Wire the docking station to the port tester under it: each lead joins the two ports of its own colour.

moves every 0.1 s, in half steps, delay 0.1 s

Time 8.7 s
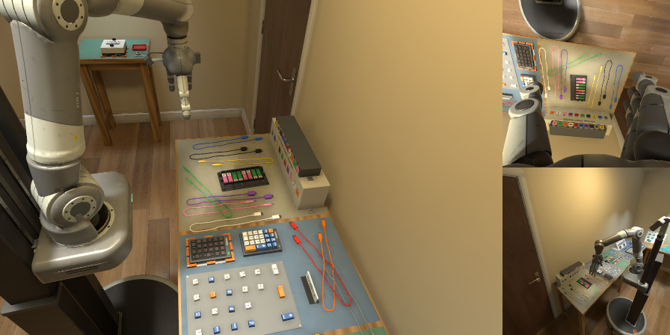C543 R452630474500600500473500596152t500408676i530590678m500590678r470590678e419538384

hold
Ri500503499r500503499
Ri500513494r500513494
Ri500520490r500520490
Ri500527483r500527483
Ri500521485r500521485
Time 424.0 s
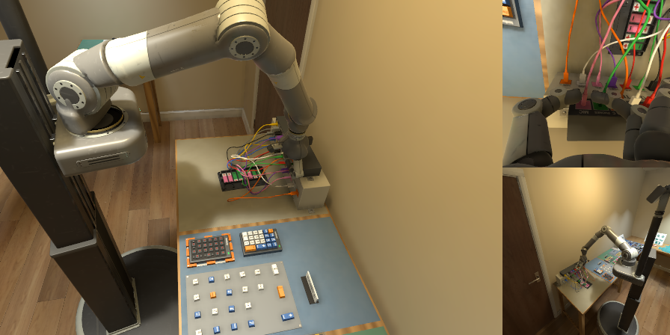C543 R551690456504600509472493596022t500477658i530625657m500522659r470625657e500548405

R475456494t500501500e482462484
R450454490m500497501e472446485
R420464485e465436492
R408462484496502502500e458430502
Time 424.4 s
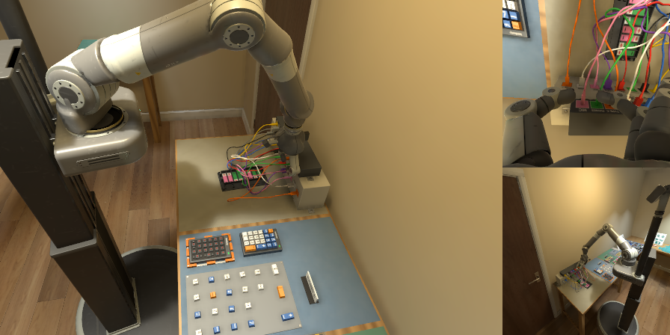C543 R544683455503600509472492596032t500471657i530625657m500526660r470624658e496541402

R406456483493504503500e454430506
R406452483493506503500
R407450482493506503500
R410450481492506505500
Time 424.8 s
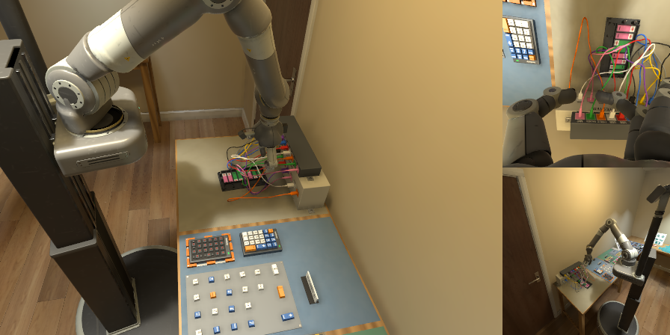C543 R523674451503600506475495597030t500472658i530625657m500526660r470624658e485524403

R415454484494504506500
R434464489495504504500
R454474490495504504500
R478488498
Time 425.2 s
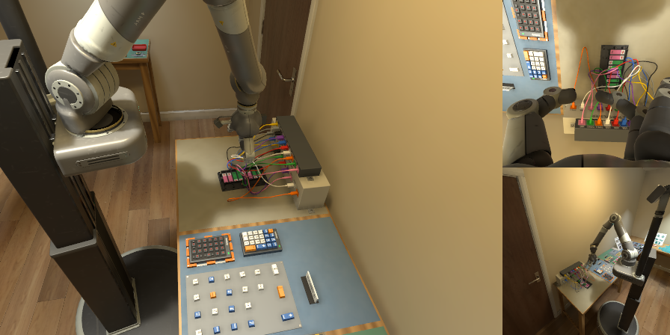C543 R505664447501600501479499598030t500472658i530625657m500526660r470624658e472511404

R494498501
hold
hold
R508502517t500503500m500496500
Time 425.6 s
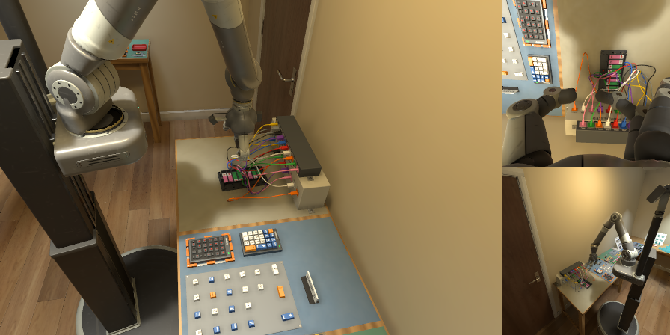C543 R502662446500600500479500598030t500472658i530625657m500526660r470624658e470509405

R519508538501498498500t500510500m500495500
R530516561m500495500
R538520578502498497500t500503500m500495500
R541520585502496497500t500501500m500495500
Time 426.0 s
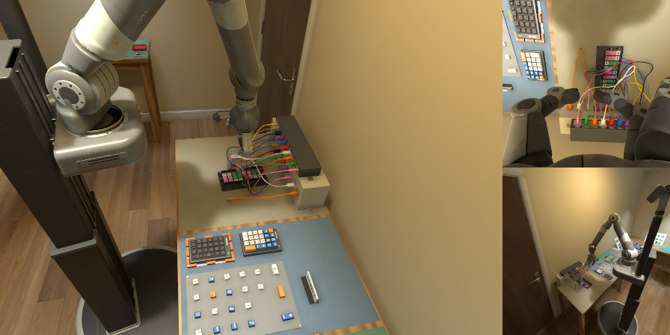C543 R506664454500600500479500598019t500478658i530625657m500521660r470624658e474513409

R542520588502496497500t500501500
R542522591503498495500t500503500
R544522592503498495500t500503498i500498501m500493497r500499500
R544520592505496496500t500502500i500499500m500499500r500501499
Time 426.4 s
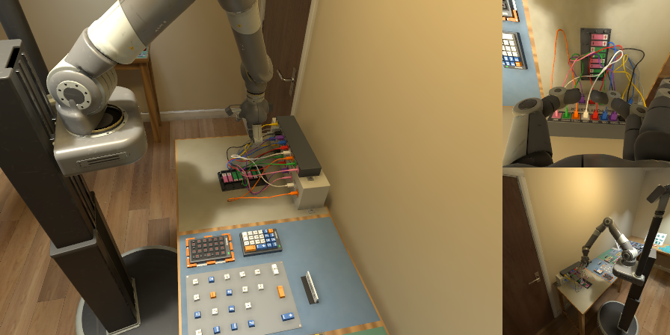C543 R515669474502600502476499597013t500480658i530625657m500517660r470624658e483522420

R542522591505496496500t500503498i500499501m500494498r500500499e529550544
R543522589503498495500t500500501i500502499m500503501r500505496e527554548
R543520589503498495500m500503501
R541520585503496495500t500499501
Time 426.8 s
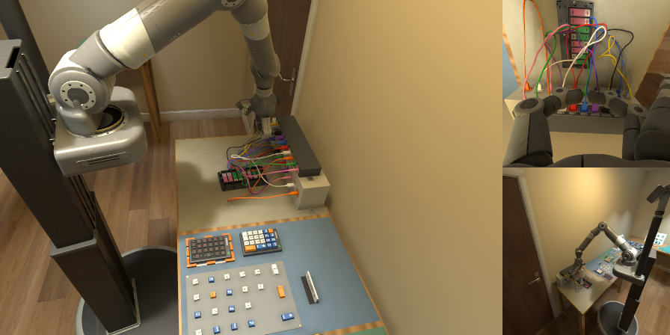C543 R524674494504600504474497597006t500482657i530625657m500512659r470620661e489534431

R536518577
R527514558502498497500
R520508536
R511502516
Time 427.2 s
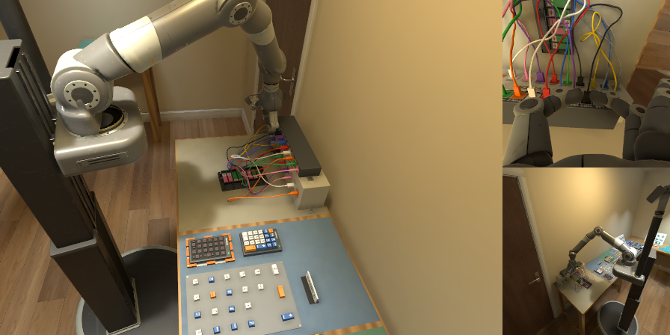C543 R532678511506600505472497596011t500482658i530624658m500516660r470623658e492545442

R502500504
hold
hold
hold
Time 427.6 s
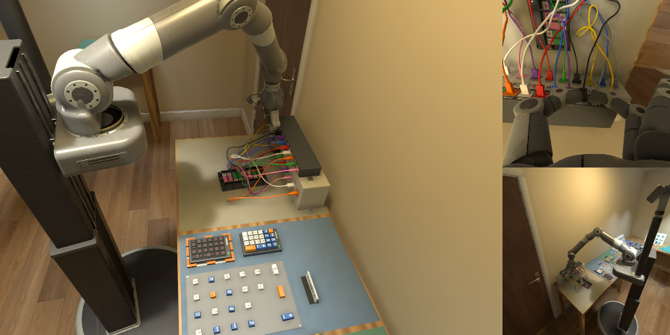C543 R533679514507600506472497596011t500482658i530624658m500516660r470624658e492546443

R503516499503500495500
R506532502504500490500
R506540502502500489500
R507538500502500489500
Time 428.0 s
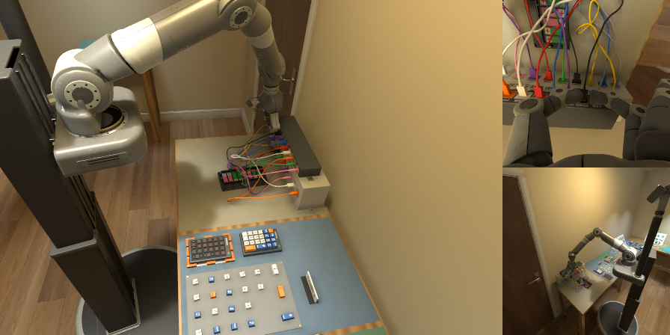C543 R534682514510599507472496596011t500482658i530624658m500516660r470624658e492547444

R504530500501500491500
R504522500
R504516500
R504514500
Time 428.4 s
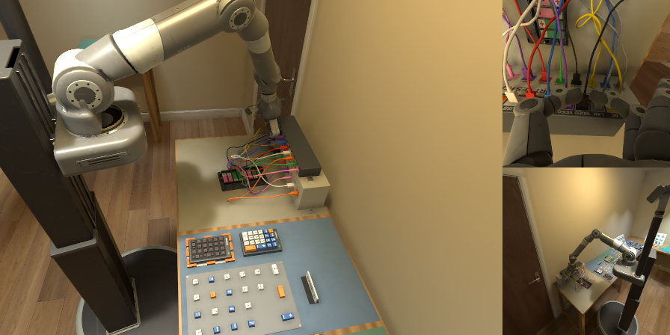C543 R535689514516598508472497596011t500482658i530624658m500516660r470624658e492550448

hold
hold
hold
hold
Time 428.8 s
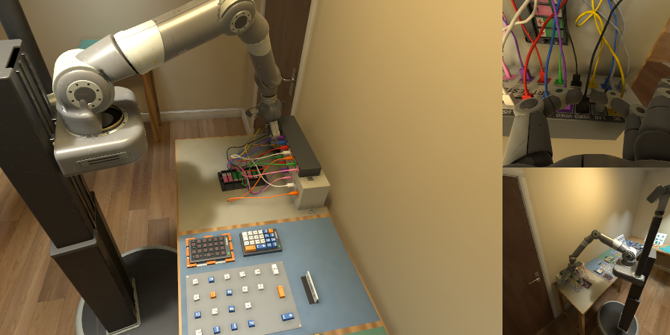C543 R536691514516598508472497596011t500482658i530624658m500516660r470624658e492551449

hold
R503502499t500506500m500496501r500501499
hold
R503502499m500495500
Rt500504500m500494500
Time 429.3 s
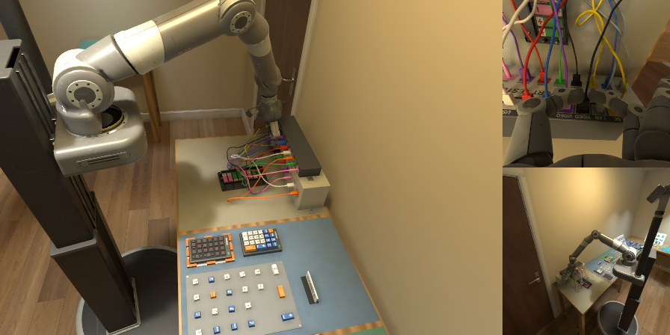C543 R536691514516598508472497596003t500486658i530624658m500513661r470623659e492552449

R504500500t500504500m500494500
R509500501t500504500m500495500
R512500503t500504498m500493496
R515500502t500512491i500498502m500480486r500498501
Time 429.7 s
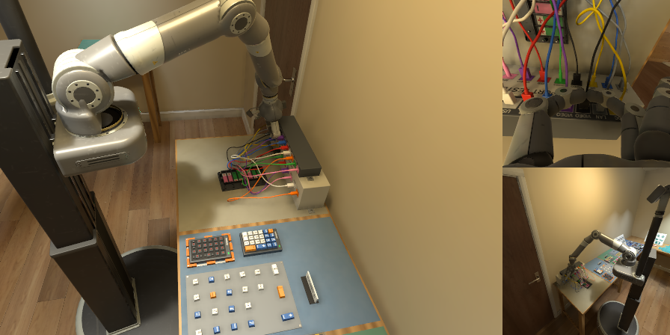C543 R537691514516598507472497596000t500488659i530624658m500510662r470623659e492552449

R518498505t500519486i500494505m500469476r500495504
R521498504t500522484i500491508m500466473r500492506
R518498505i500491507r500494505
Rt500522483i500492506r500496503
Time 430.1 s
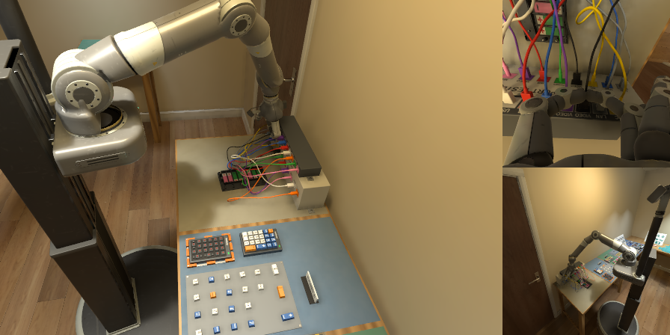C543 R537691514515599507472497596000t500488659i530617664m500508661r470612668e493553449

Ri500494504m500467473r500498501
hold
hold
R512498503t500520485i500505496m500471477r500501499
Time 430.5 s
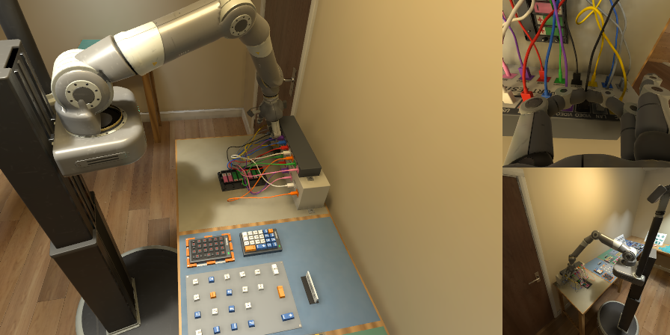C543 R537691514515599507472497596000t500488659i530605672m500508661r470608670e493553449

R506500502t500508492i500506496m500486488r500508495
R504500500t500494498i500513490m500506497r500513490
R503498499t500488500i500520484m500513499r500512490
R498488499t500487501m500515501r500510492
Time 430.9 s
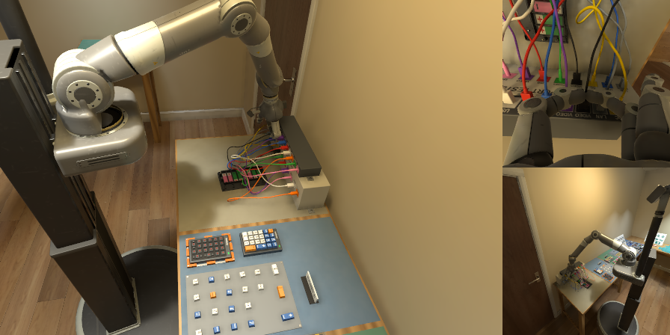C543 R537691514516598507472497596001t500486657i530610669m500510658r470617663e493553449

R490476496t500488501m500510502
R475462494t500495500m500503501
R460452492t500499499i500505496
R440452486t500502500i500505496
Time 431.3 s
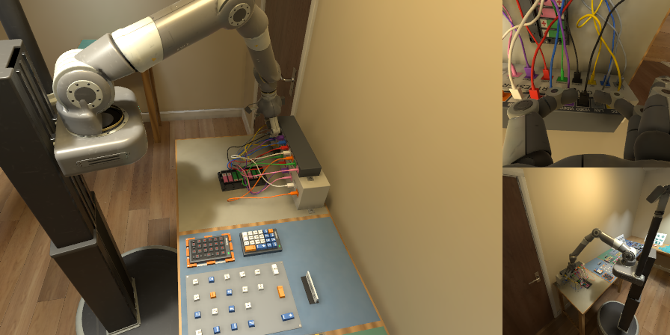C543 R534685513516598508472497596024t500474658i530620661m500522660r470625657e491547448

R422456481499502502500i500505496e468436487
R416458480498502506500e469440485
R418460476497502508500i500501499e469446485
R416460475495504511500e472454480
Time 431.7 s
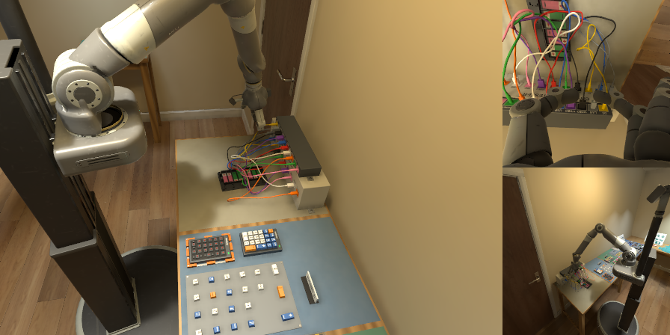C543 R515674508514599507473497596022t500476658i530623658m500522660r470625657e482530444

R414460474493506515500i500502498e477460476
R417460474492508516500
R424464474493508515500
R441472481495504511500
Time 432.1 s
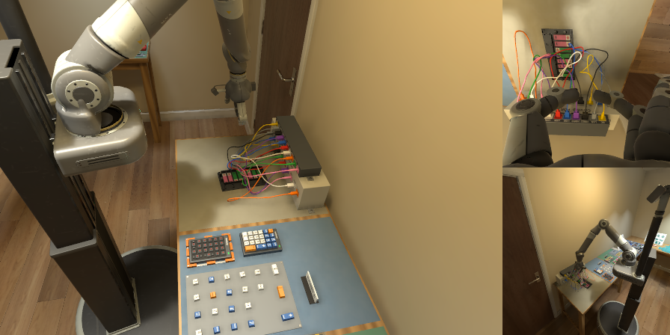C543 R498666503506600503478499598022t500476658i530623659m500522660r470625657e477523440

R458480488496502510500
R481492493
R497498498
hold
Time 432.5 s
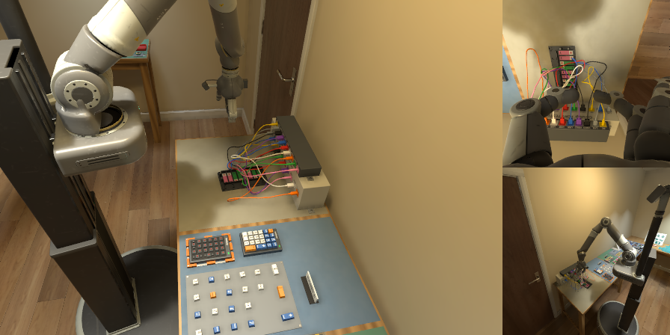C543 R491663500501600501479499598022t500476658i530623659m500522660r470625657e474518437

hold
hold
R500500500
hold
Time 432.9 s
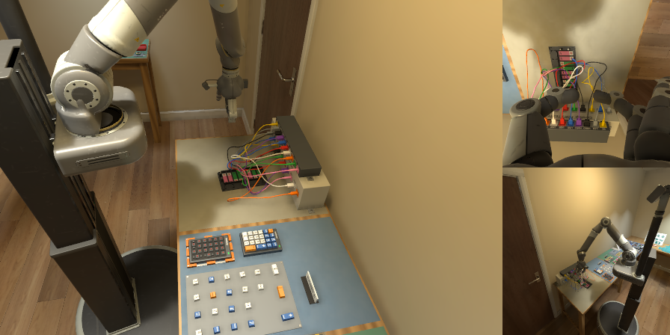C543 R491663500501600501479500598022t500476658i530623659m500522660r470625657e474518437

hold
hold
hold
hold
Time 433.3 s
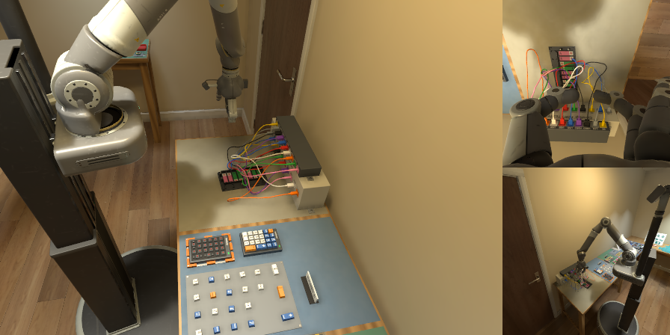C543 R491663500501600501479500598022t500476658i530623659m500522660r470625657e474519437

done
